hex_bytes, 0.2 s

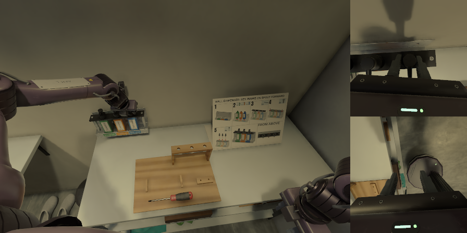R 341 578 102, 4 100 1, 11 0 -99, 50. L -234 593 582, 1 88 47, 100 0 -2, 31. Base. Head 16 47. Camera 808, 0 73 68, 100 0 0

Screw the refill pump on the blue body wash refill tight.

8008008008008008008B37FD7FA7FD8008008009BE800800800800800
